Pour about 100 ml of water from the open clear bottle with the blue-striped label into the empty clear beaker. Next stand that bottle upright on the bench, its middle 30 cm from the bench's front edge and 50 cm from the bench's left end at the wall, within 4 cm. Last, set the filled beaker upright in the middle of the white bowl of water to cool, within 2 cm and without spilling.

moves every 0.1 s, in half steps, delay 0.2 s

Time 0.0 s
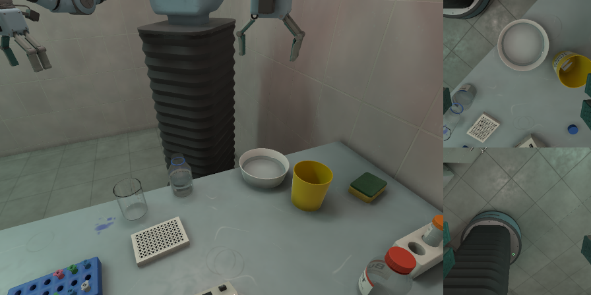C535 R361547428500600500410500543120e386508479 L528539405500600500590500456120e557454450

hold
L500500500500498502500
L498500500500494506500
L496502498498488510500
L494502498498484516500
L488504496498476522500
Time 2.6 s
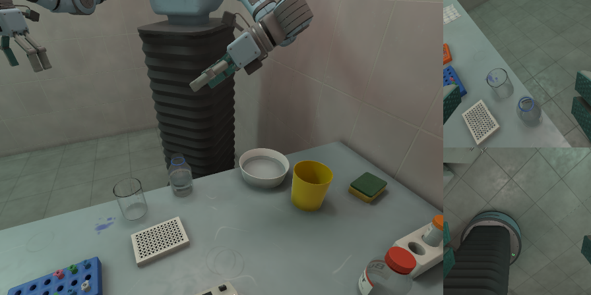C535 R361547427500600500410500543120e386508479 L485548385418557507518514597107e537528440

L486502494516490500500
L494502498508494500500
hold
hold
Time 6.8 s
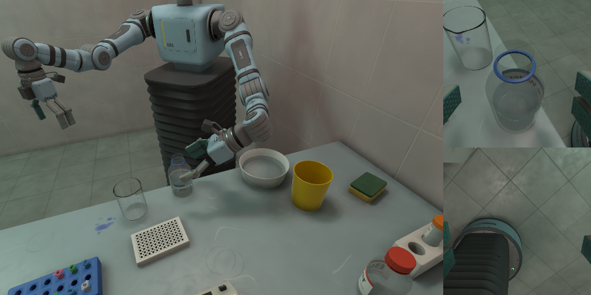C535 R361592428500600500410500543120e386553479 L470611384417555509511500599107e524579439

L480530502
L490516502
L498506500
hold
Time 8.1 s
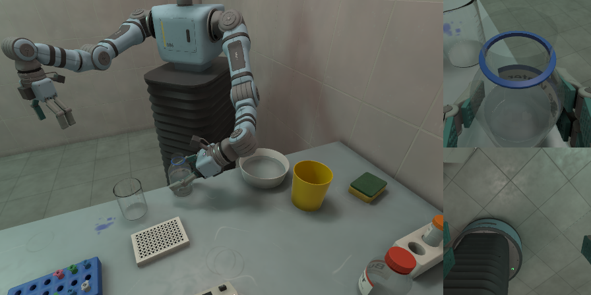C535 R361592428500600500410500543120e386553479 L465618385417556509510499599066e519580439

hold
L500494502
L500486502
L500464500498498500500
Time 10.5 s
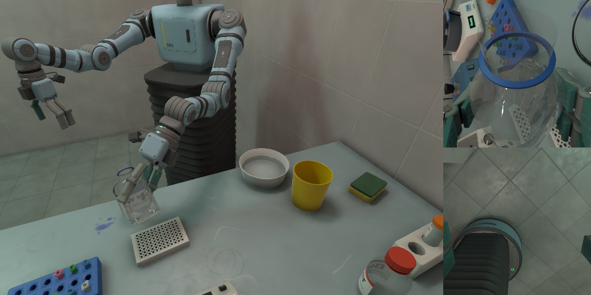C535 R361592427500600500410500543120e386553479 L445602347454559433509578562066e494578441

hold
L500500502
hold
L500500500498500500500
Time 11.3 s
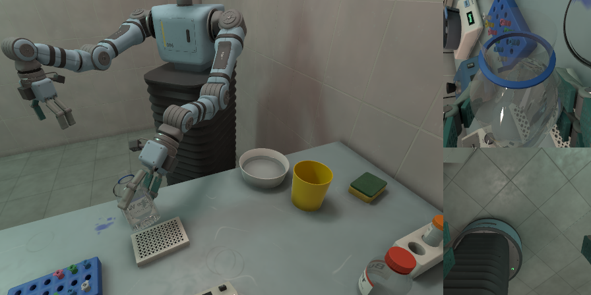C535 R361592427500600500410500543120e386553479 L445604347457557430512581558066e493581443

L500500502472500482500
L500496500470500480500
L500490500472500480500
L498490502476500484500
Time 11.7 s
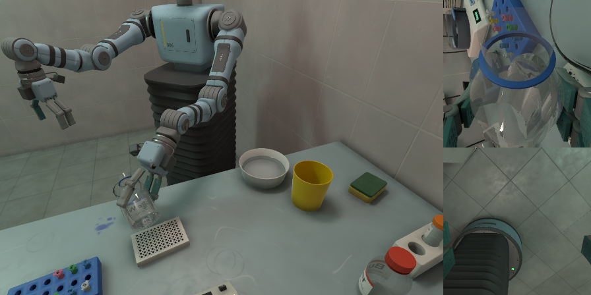C535 R361592427500600500410500543120e386553479 L445605347464547420523588542066e491585448

L500492502482500488500
L500494502486500490500
L500494502490500494500
L500496502492500496500
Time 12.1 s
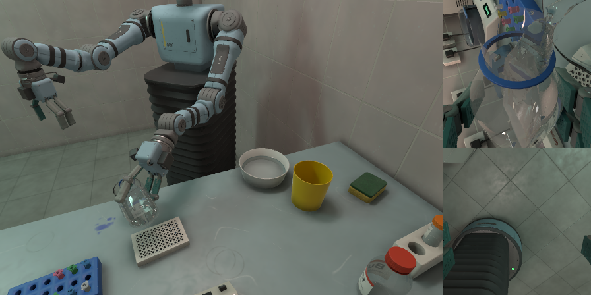C535 R361592427500600500410500543120e386553479 L445604348468539414532590529066e490588451

L500496502
L500496502496500498500
L500496502496500498500
L500496502496500498500
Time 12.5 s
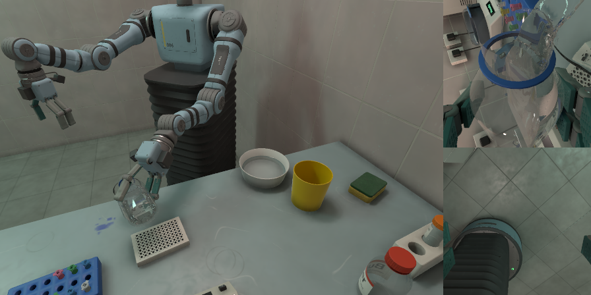C535 R361592427500600500410500543120e386553479 L445603348468536412533591525066e489588452

L500496500498500498500
L500496500498500496500
L500496502496500496500
L500496502496500498500
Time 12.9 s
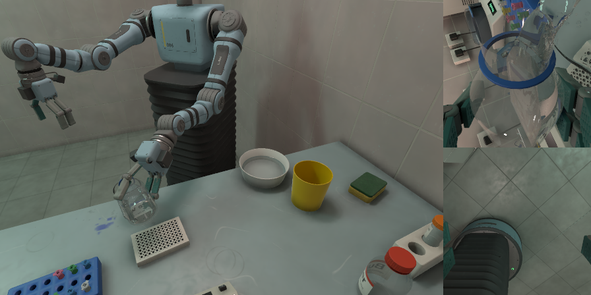C535 R361592427500600500410500543120e386553479 L445603348469535412535591524066e489588452

L500496502496500498500
L500496502496500498500
L500498502496500498500
L500498502496500498500
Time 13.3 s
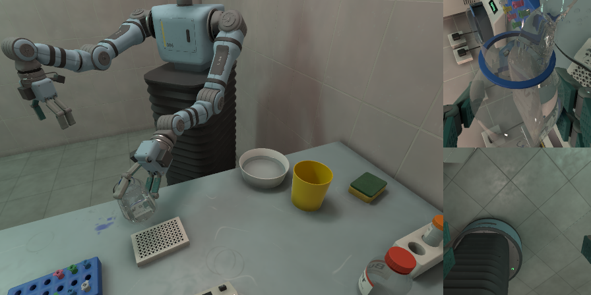C535 R361592428500600500410500543120e386553479 L445602348470533411537591521066e489589453

hold
L500496502498500498500
L498496502496500498500
L498496502496500498500
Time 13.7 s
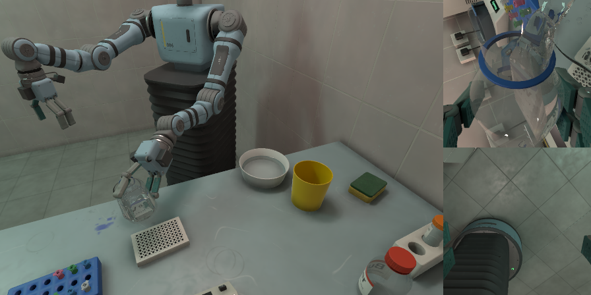C535 R361592427500600500410500543120e386553479 L445602348470532410538590519066e489589454

L500498502496500498500
L500496500496500498500
L500496500496500496500
hold
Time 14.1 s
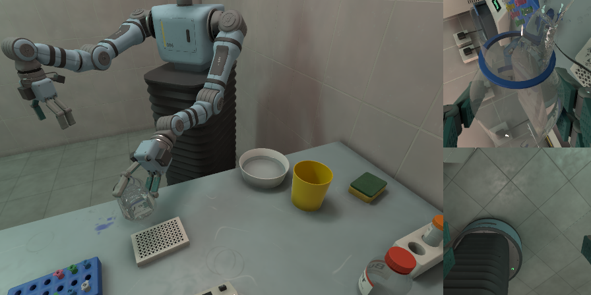C535 R361592428500600500410500543120e386553479 L445601348471529409539590516066e489590454

L500500502504500502500
L502506500510500508500
L504510498518500514500
L504512498526500518500
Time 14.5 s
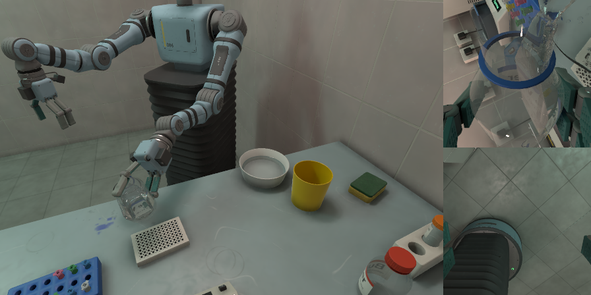C535 R361592428500600500410500543120e386553479 L445602348470531410538590519066e489589454

L502512498530500520500
L500510498530500520500
L500508502528500520500
L500504502528500520500
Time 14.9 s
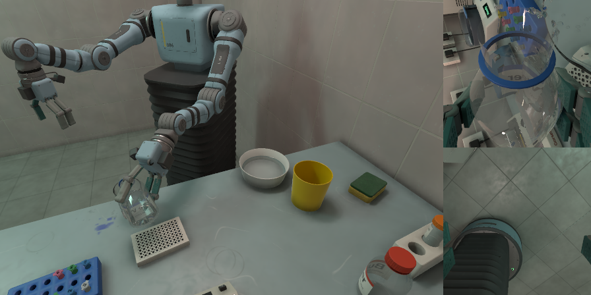C535 R361592427500600500410500543120e386553479 L445605348465544417526589537066e490586449

L500500500528500520500
L502494498528502518500
L504492498522502514500
L502494500516500510500
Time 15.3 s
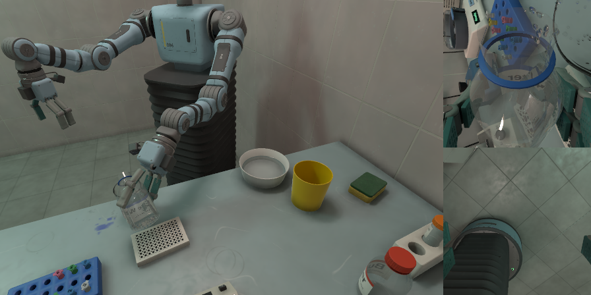C535 R361592428500600500410500543120e386553479 L445605348458554427514583554066e493582444

L502494500510500506500
L500496500
hold
hold
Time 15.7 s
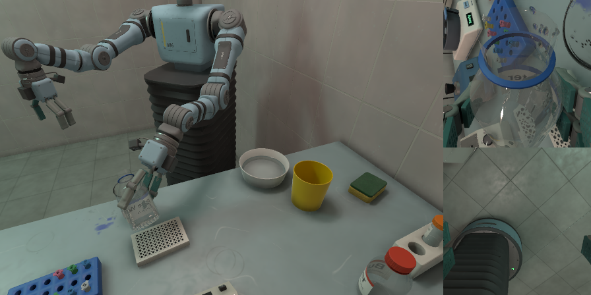C535 R361592428500600500410500543120e386553479 L445604347455558432510579561066e494579442

hold
hold
hold
hold
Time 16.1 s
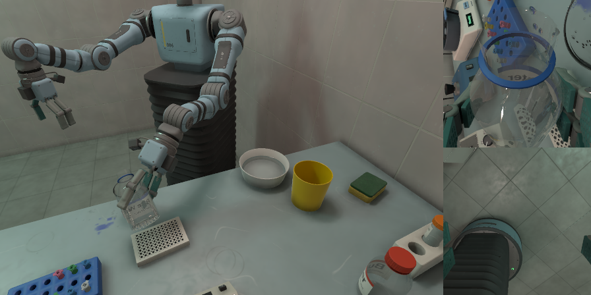C535 R361592428500600500410500543120e386553479 L445604347455558432510579561066e493579442

hold
hold
hold
L508500500502500502500
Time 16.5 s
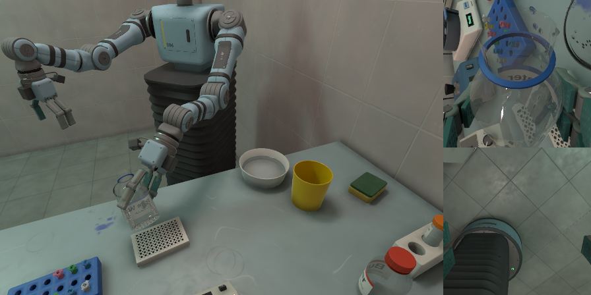C535 R361592428500600500410500543120e386553479 L445604347455558432510579561066e493579442

L518498498506498506500
L534498495512494510500
L548496493518490514500
L560498491522484516500
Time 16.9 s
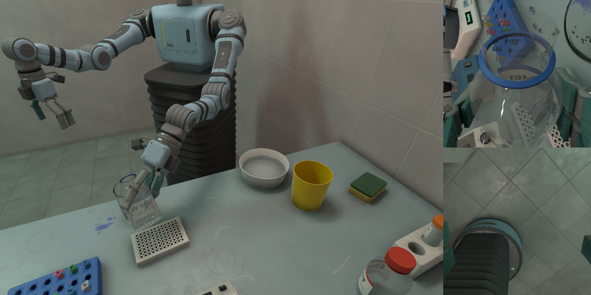C535 R361592428500600500410500543120e386553479 L449604347454559434506576564066e496579441

L566498489524480520500
L566498489522476520500
L566498487522474520500
L564498489520474520500
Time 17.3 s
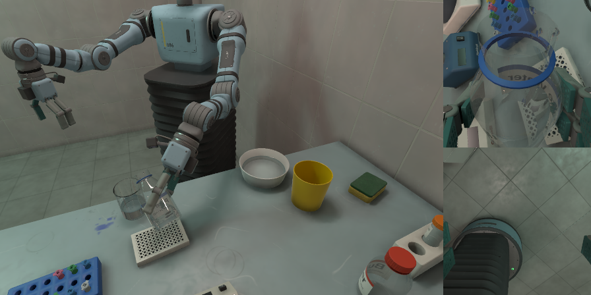C535 R361592427500600500410500543120e386553479 L462604345454564438487564575066e504577437

L562498489518472520500
L560498489516470520500
L562498489514470522500
L560496491512470522500
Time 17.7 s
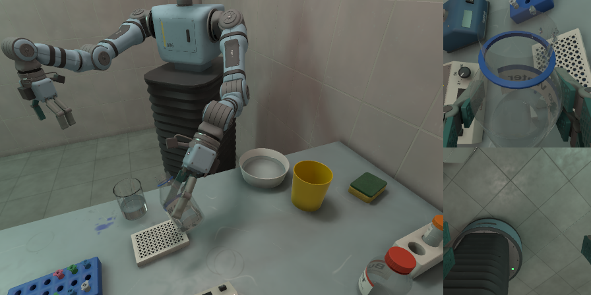C535 R361592428500600500410500543120e386553479 L474604342457566438463550579065e512576436

L560496491510470522500
L560496491510470522500
L562496489510470522500
L562496489508468522500
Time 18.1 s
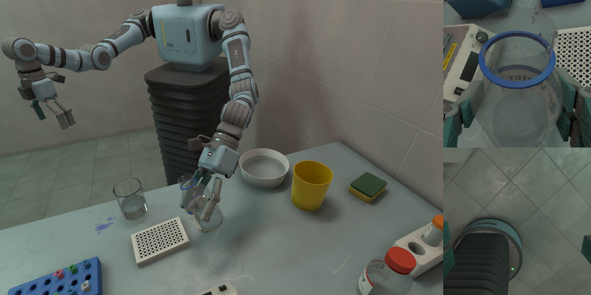C535 R361592428500600500410500543120e386553479 L487603340460564435440535572066e520576437

L564496489506468522500
L566494491504470522500
L570496491504470524500
L574496489502468524500
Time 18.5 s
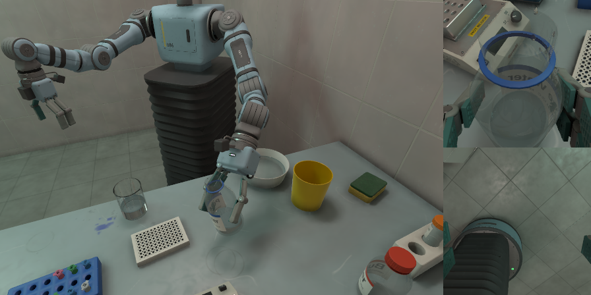C535 R361592427500600500410500543120e386553479 L500602338464562430421520558065e527576438

L578504487500470524500
L580526487500472522500
L572552489500478518500
L550564491500486510500
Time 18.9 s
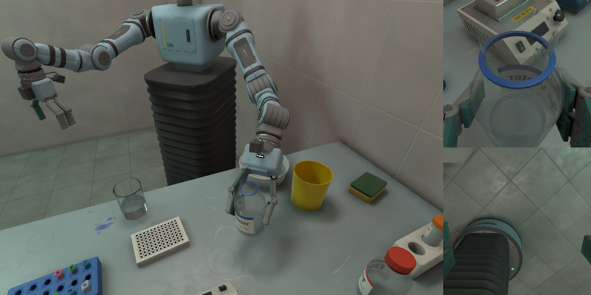C535 R361592428500600500410500543120e386553479 L515604336469557424409504541065e535575440

L526562496
L506548500500498498500
L498532502
L498516502
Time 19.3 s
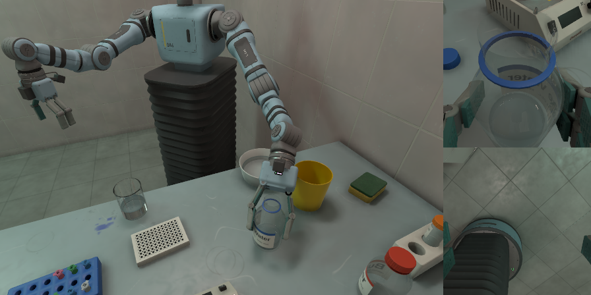C535 R361592427500600500410500543120e386553479 L522616334471555422406500535066e533574439

L500508500
L500504500
hold
hold
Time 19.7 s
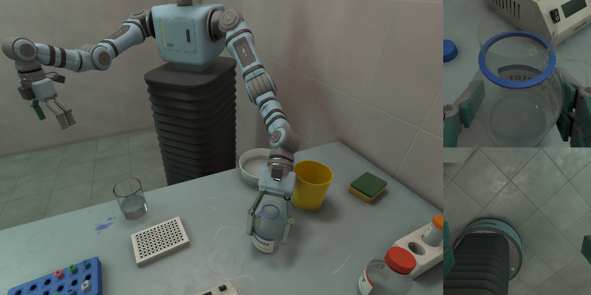C535 R361592428500600500410500543120e386553479 L522618334471555422406500535066e532573438

L498502502500500500530
hold
hold
hold
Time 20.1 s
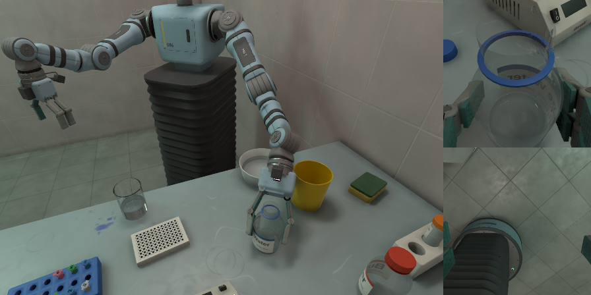C535 R361592428500600500410500543120e386553479 L522619335471555422406500535078e532574438

hold
hold
L500498500
L500492500
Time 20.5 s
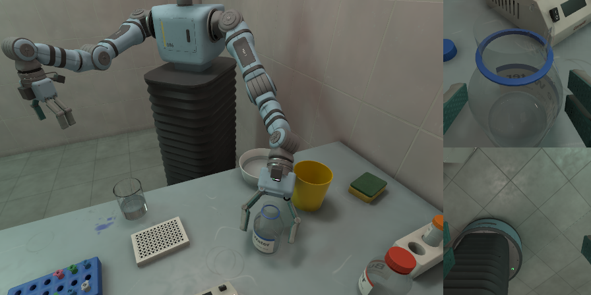C535 R361592428500600500410500543120e386553479 L522619335471555422406500535096e532574438

L502484502
L504466506
L504446510
L500420516500502500500
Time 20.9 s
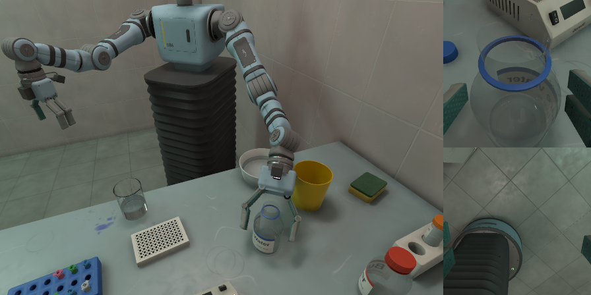C535 R361592427500600500410500543120e386553479 L522615335471555422406500535096e534575439

L494400520502506500500
L474394526504512498500
L450404531504518496503
L427422535506526496500
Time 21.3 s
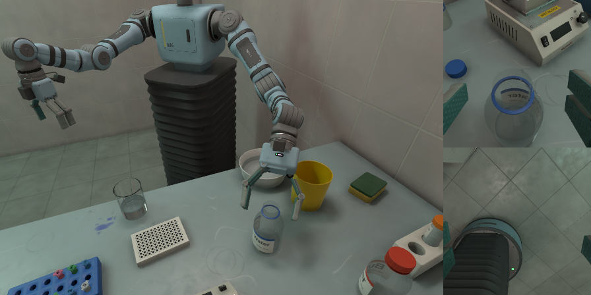C535 R361592428500600500410500543120e386553479 L521598339469557424407501538096e542574442

L411440537508530496500
L399460541508534494500
L391476546508536494503
L389490548508536494500
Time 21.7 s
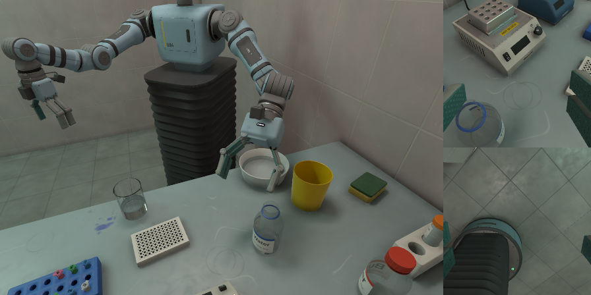C535 R361592428500600500410500543120e386553479 L504585346459562433416503554099e539572440

L389496550510536494500
L391498550510538494500
L391500548510538494503
L391502548510536494500
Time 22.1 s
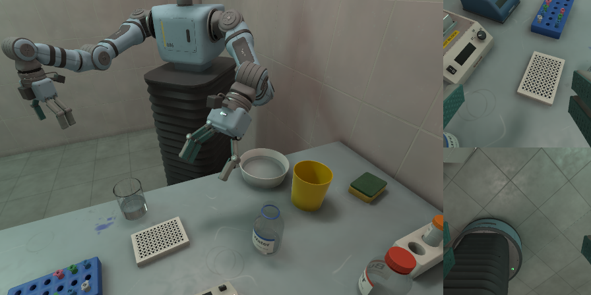C535 R361592428500600500410500543120e386553479 L482584356448567448431503573102e527574437

L391506550508534494500
L393520548508530496500
L401536545506526496500
L419548537506520496500
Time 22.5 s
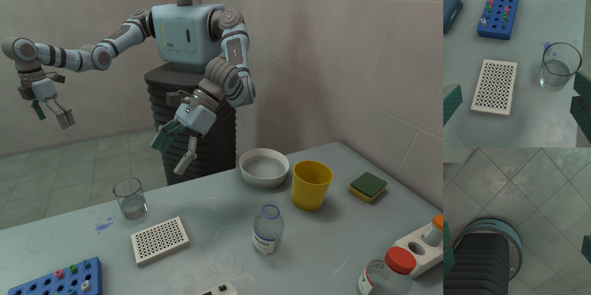C535 R361592428500600500410500543120e386553479 L461586365441572464450502586105e511575435

L438552529504514498500
L460542519
L476528512
L490512506
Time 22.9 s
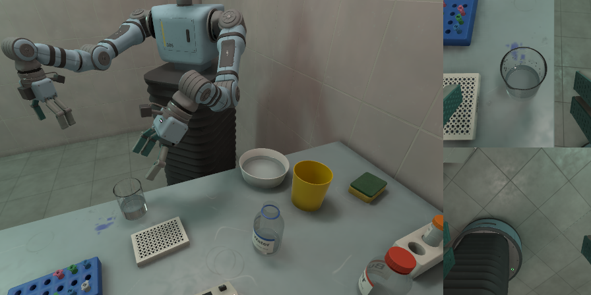C535 R361592428500600500410500543120e386553479 L447595371439575473459500591105e501578438

L498504502
hold
hold
L496508498
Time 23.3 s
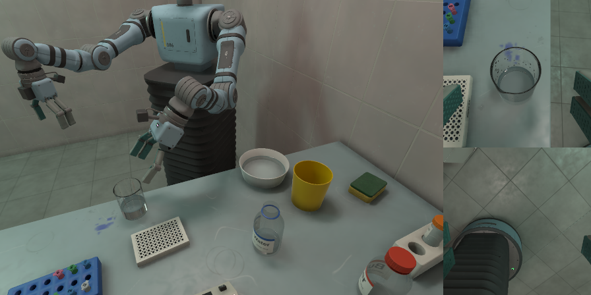C535 R361592428500600500410500543120e386553479 L445597372439574473459500591105e500579439

L488518494
L476536488
L466552485
L458568481
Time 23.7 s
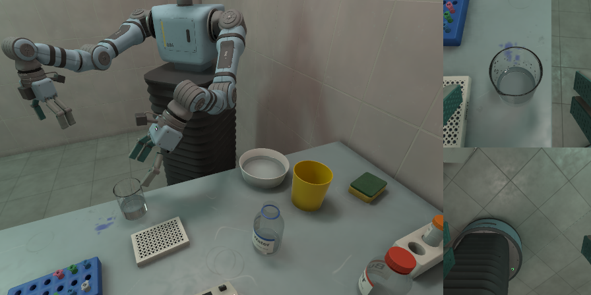C535 R361592428500600500410500543120e386553479 L443601371439574473459500591105e498578439

L456570481
L464556485
L476538488
L486520492
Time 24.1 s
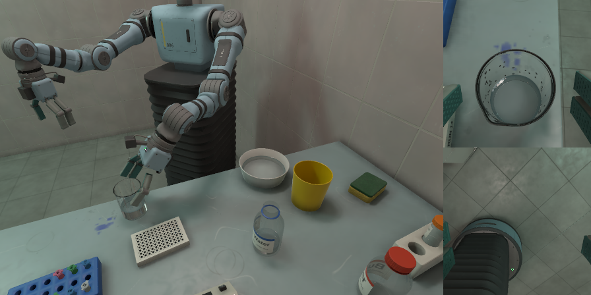C535 R361592427500600500410500543120e386553479 L434615367439574474459499591105e492574438

L494510496
L498504498
hold
hold
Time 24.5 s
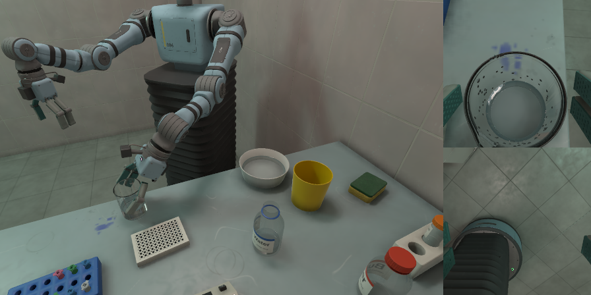C535 R361592428500600500410500543120e386553479 L433618366439574473459500591105e490572437

hold
L500498500500500500460
L500498500500500500460
L500500500500500500460
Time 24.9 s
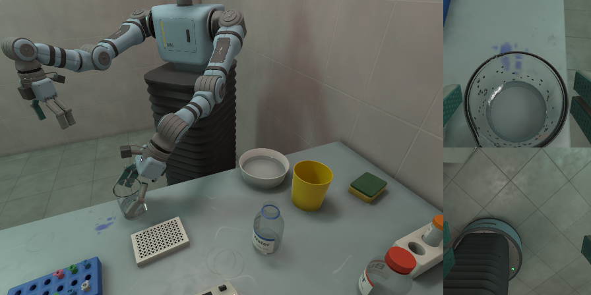C535 R361592428500600500410500543120e386553479 L432618366439574473459500591102e490572437

L500500502500500500472
hold
hold
hold
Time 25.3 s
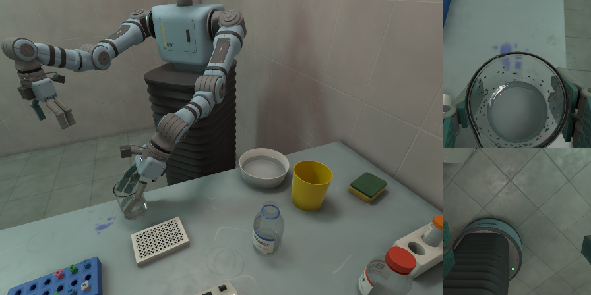C535 R361592428500600500410500543120e386553479 L432618366439574473459500591069e490572438

hold
L500494500
L500484500
L500462500500502500500
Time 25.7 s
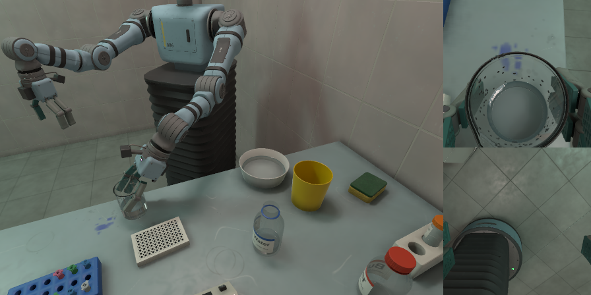C535 R361592428500600500410500543120e386553479 L432618366439574473459500591069e490572438

L504444502500504500500
L522426508500508500500
L544420515500510500500
L568436525500512502500
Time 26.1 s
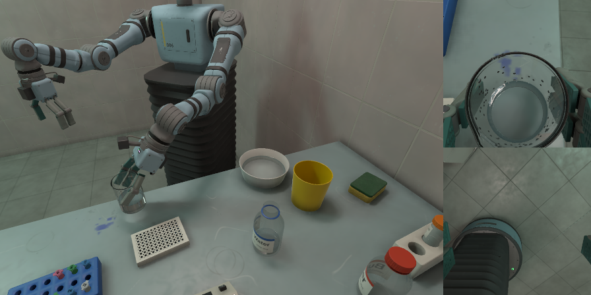C535 R361592427500600500410500543120e386553479 L434607366439575474461500592069e491572437

L586462533500516502500
L597484537502518500500
L603494536502518500500
L601500537502518500500
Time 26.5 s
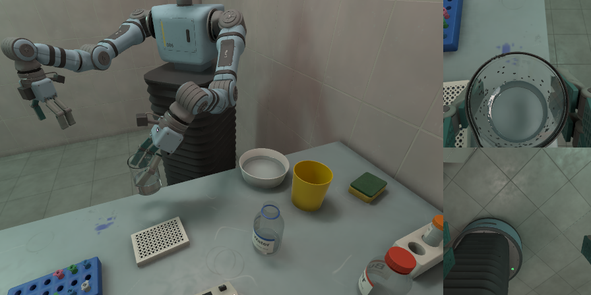C535 R361592428500600500410500543120e386553479 L450598372436574479470501595069e505577438

L601500537502520500500
L601500537502520498500
L601500537502520498500
L603500538500520500500
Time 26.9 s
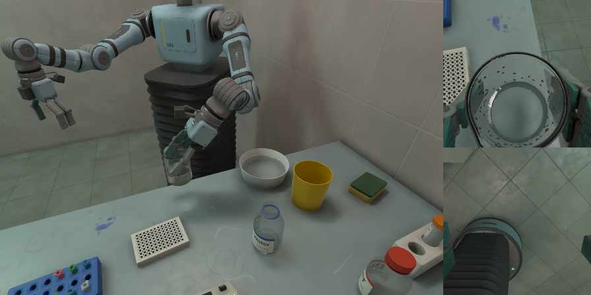C535 R361592428500600500410500543120e386553479 L471598380434574488482500598069e524579440

L603500538500520500500
L603500538502520500500
L603500538502518500500
L601500537502516498500
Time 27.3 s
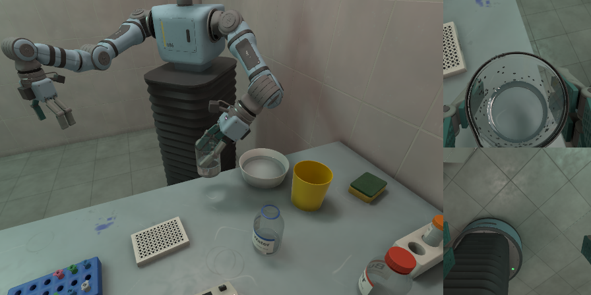C535 R361592428500600500410500543120e386553479 L491598387433574496495500600069e544575445

L601498537500516498500
L603498536500516498500
L603500536500514500500
L593502535502510500500
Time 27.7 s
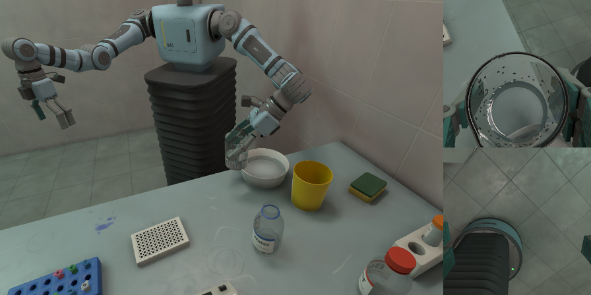C535 R361592427500600500410500543120e386553479 L512598395433574503505501600069e560567451

L578504529502506498500
L556508521
L532508514
L516506508
